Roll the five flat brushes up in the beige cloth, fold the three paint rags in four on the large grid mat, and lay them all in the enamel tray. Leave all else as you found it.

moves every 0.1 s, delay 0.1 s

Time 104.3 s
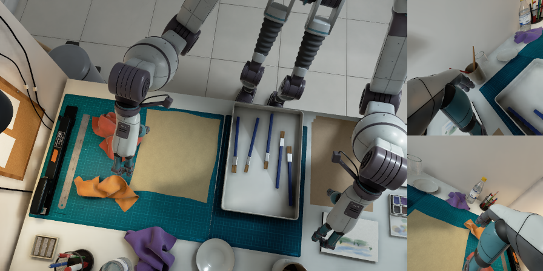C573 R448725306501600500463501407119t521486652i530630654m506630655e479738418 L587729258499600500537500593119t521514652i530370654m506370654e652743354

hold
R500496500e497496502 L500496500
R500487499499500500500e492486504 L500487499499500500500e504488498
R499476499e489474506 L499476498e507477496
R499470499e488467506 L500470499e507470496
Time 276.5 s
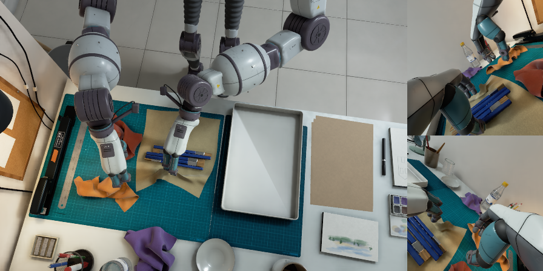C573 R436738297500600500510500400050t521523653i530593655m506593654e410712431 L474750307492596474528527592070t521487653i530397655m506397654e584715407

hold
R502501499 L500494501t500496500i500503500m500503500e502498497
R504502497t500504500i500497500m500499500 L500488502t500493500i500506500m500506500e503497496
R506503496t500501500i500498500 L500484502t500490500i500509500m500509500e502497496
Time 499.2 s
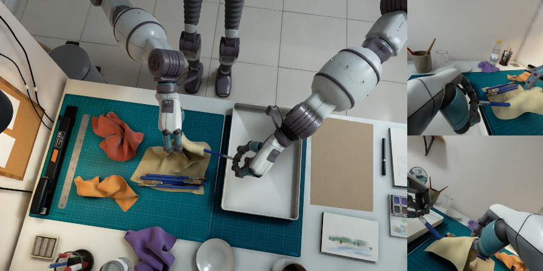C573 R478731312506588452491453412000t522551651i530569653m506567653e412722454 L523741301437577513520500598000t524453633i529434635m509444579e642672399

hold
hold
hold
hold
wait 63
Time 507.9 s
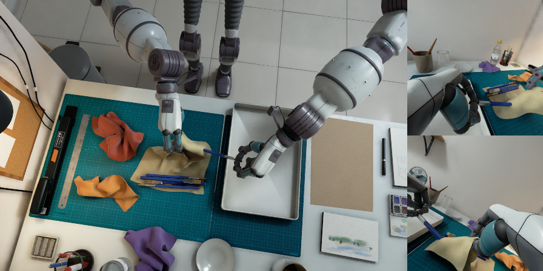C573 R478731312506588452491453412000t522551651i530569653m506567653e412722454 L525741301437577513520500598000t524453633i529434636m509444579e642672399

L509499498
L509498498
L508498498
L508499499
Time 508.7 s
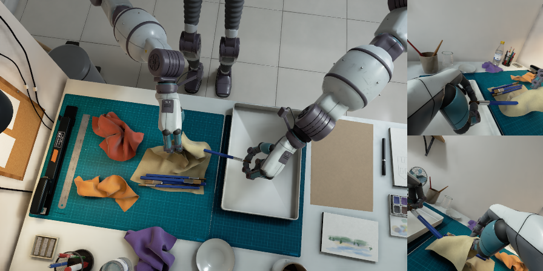C573 R478731312506588452491453412000t522551651i530569653m506567653e412722454 L532740300437576513520500598000t524453633i529434635m509444579e646669401

L509499498
L509500499
L509499498
L509498498
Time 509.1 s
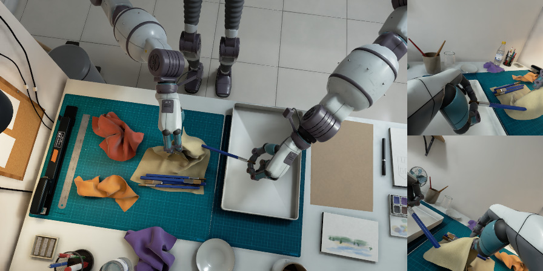C573 R478731312506588452491453412000t522552651i530569653m506567653e412721454 L535740299437577513520500598000t524453633i529434636m509444579e647666401

L508499498
L508499499
L508499499
L508499499
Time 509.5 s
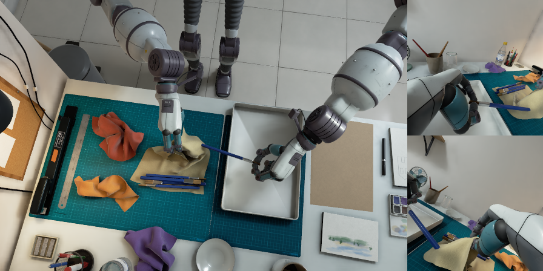C573 R478731312506588452491453412000t522552651i530569653m506567653e412721454 L538739298437577513520500598000t524453633i529434636m509444579e648665402

L509499498
L509499498
L509500498
L508500498
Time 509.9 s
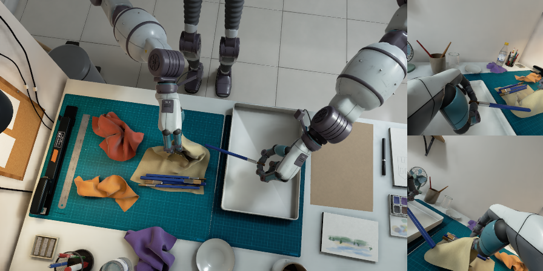C573 R478731312506588452491453412000t521552651i530569653m506567653e412721454 L542739297437577513520500598000t524453633i529434636m509444579e649665403

L508499498
L508498498
L508498498
Rt501505498 L508499498
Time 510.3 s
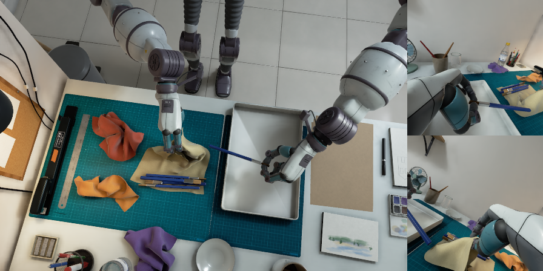C573 R478731312506588452491453412000t521552651i530569653m506567653e412721454 L545739297437577513520500598000t524453633i529434636m509444579e650664404

L509499498
L509499499
Ri499495499 L509499499
L508499499
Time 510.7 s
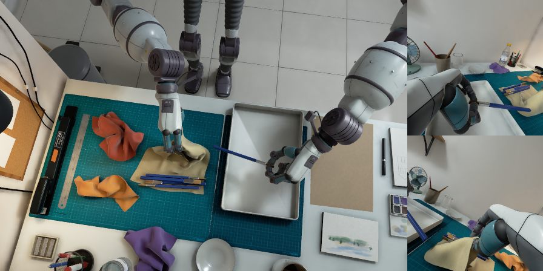C573 R478731312506588452491453412000t521552651i530569653m506567653e412721454 L549738296437577513520500598000t524453633i529434636m509444579e651664405

L505500499
Ri500495498 L502500499
hold
hold
hold
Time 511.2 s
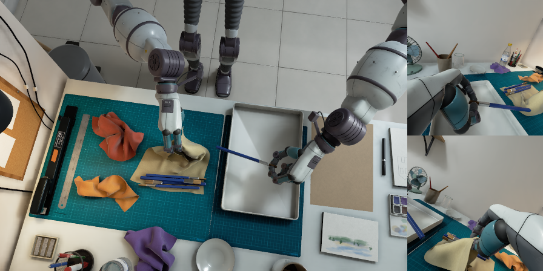C573 R478731312506588452491453412000t521551651i530569654m506567653e412721454 L551738296437576513520500598000t524453633i529434636m509444579e652664405

R500502506499500500500 L493500494503496500500
R501505512498500501500 L485500487505491501500
R501507515497500501500 L480500484507489501500e489498482
R501507515497500500500 L481501485507488501500e488499483
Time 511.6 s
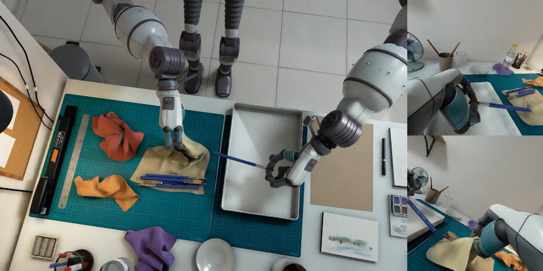C573 R478732315505587451492451413000t521552651i530569654m506567653e412722457 L547738292435575512512495599000t524453633i529434636m509444579e650663403

R501507515497500500500 L481500484507488500500
R502506514496500500500 L481500485506489500500
R502508514497500500500e500503518 L476502489506492500500
R501509512498500500500 L472505494506495501500
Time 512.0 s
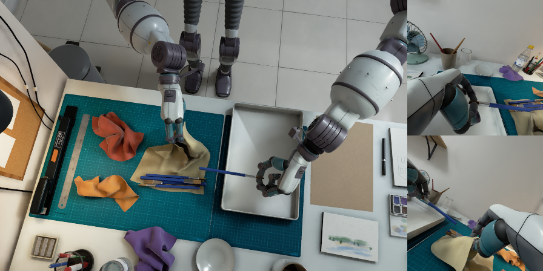C573 R478734321505585447492448415000t521552651i530569654m506567653e413724466 L540738287433574509498486599000t524453633i529434636m509444579e644665396

R500509511498500501500 L469505496506496501500
R501509511 L469506497506496501500
R501509512498500500500 L469505496506496501500
R501509512 L469505497506496501500e478508486
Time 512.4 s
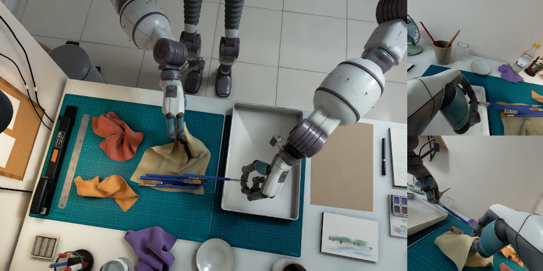C573 R479738325505583445492445417000t521552651i530569654m506567653e413725472 L528740285431572511492477597000t524453633i529434636m509444579e636670391

R501509512498500500500 L468505497506497500500
R501508511 L469505497506497500500
R501510510499500500500 L470508501505498500500
R501508507498500500500 L472507503504498500500
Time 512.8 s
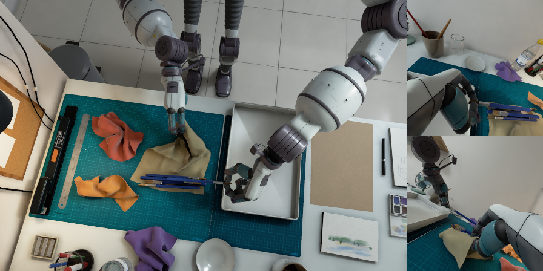C573 R479742331505582443492443418000t521552651i530569654m506567653e415725479 L514743283430570515488467594000t524453633i529434635m509444579e627673385

R501507507 L473507505504499500500
R501507507 L473507506504499500500
R501507507499500500500 L473507506504500499500e482505491
R501507507 L472507506504500499500e482504490
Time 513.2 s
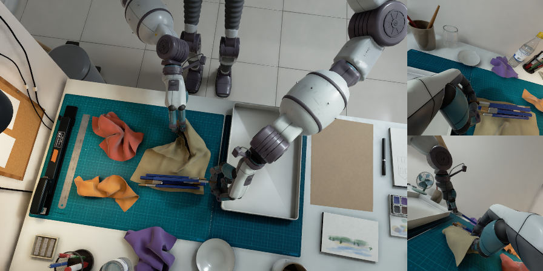C573 R480745333505581441492442419000t521552651i530569654m506567653e417726484 L502745286429568518486462591000t524453633i529434635m509444579e619677382

R500507507499500500500 L473507505504499499500e481505491
R500506507498500500500 L475507505504499500500e481506493
R501505505 L484504503
L494502502
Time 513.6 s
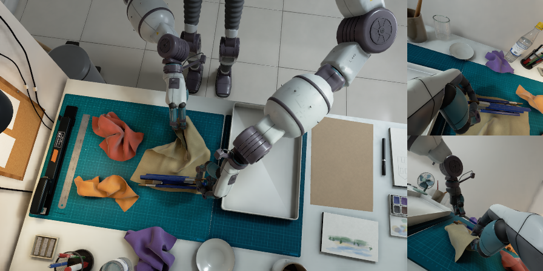C573 R480747336505579439492440421000t521552651i530569654m506567653e418727488 L491748288430568522486457589000t524453633i529434635m509444579e611679378

hold
hold
hold
hold
hold
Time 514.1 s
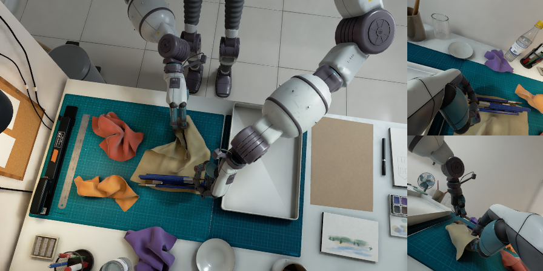C573 R480748336505579439492440421000t521552651i530569654m506567653e419727489 L491748288430568522486457589000t524453633i529434635m509444579e610680378

hold
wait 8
L499503501500500499500
L498505502500501498500
L498507502500501498500
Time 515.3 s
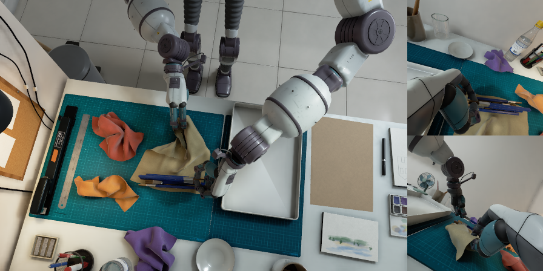C573 R480748336505579439492440421000t521552651i530569654m506567653e419727489 L491748288430568522485457589000t524453633i529434635m509444579e610680378

L498506501
L499506501500500499500
L500505501
L501504500
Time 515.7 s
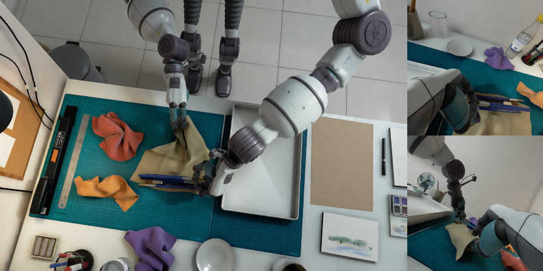C573 R480748336505579439492440421000t521552651i530569654m506567653e419727489 L490751289432569522485457589000t524453633i529434635m509444579e608681378

L500503500
hold
hold
L500500500
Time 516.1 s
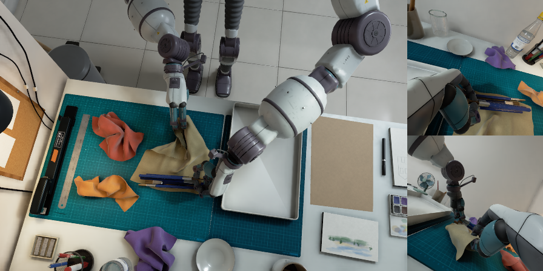C573 R480748336505579439492440421000t521552651i530569654m506567653e419727489 L490753289432570522485457589000t524453633i529434635m509444579e608681378

hold
Lt501495498i500505498
Lt500498499i500502499
L500499501t500501500i501500500
L500498501i500499500
L501498501t500501500
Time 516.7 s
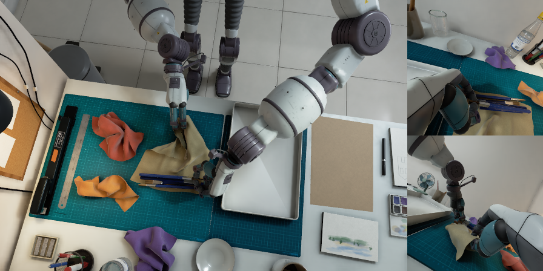C573 R480748336505579439492440421000t521552651i530569654m506567653e419727489 L490753289432570522485457589000t524454633i528433636m509444579e608681378

L503498500i500499499
L506498500
L507498499t500505500i500496499
L507499499t500503500m500501503
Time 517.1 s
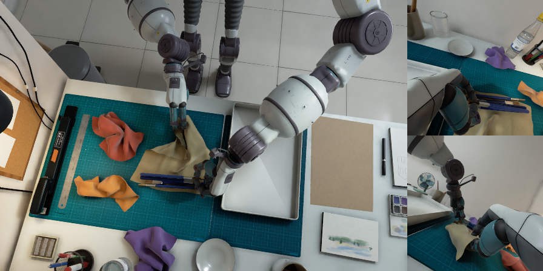C573 R480748336505579439492440421000t521552651i530569654m506567653e419727489 L491752289432570522485457589000t524455633i529432636m509444579e609681379

L507499500t501505500i499494500m500501505
L508498500500501499500i499495500m500501508
L510496499498504497500t500502500i498496500m500501509
L512494498496507496500t500499500m500500507
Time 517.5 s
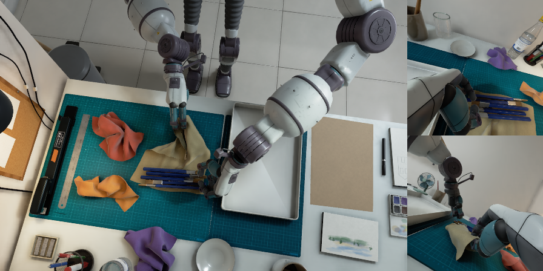C573 R480748336505579439492440421000t521552651i530569654m506567653e419727489 L495751289432570522485457589003t524460633i528426635m509446584e611680379

L514493498495508495500t499500500i499499500m500500505
L514493498495509494500i500499500
L513492497495509494500t500501500m500500502e508486495
L513493497495508494500
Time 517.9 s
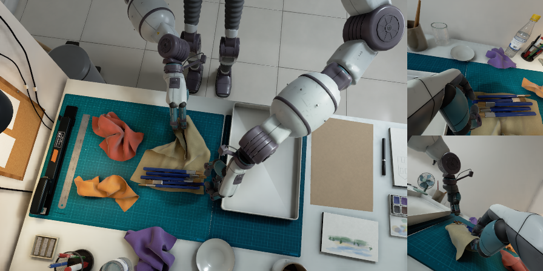C573 R480748336505579439492440421000t521552651i530569654m506567653e419727489 L500749289440576524492464593004t524460633i526424635m509446592e614676378

L509496499497505496500
hold
hold
hold
